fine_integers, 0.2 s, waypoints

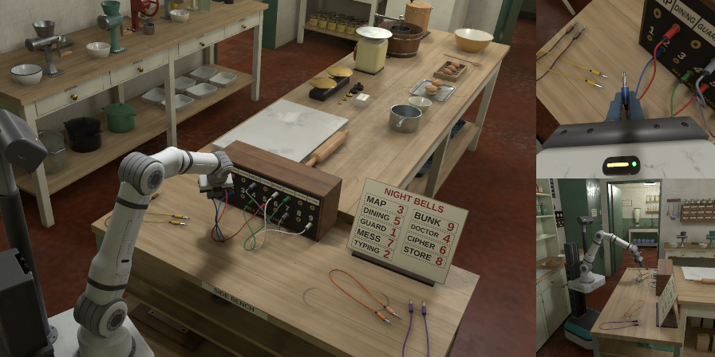R 601 288 162, 16 47 -87, 94 -34 -1, 12. Base. Camera -282 -1109 1297, 53 65 -54, 80 -60 6
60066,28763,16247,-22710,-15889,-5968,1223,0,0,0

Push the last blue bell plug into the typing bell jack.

63612,26383,18220,-24988,-12996,-6591,43,0,1,0
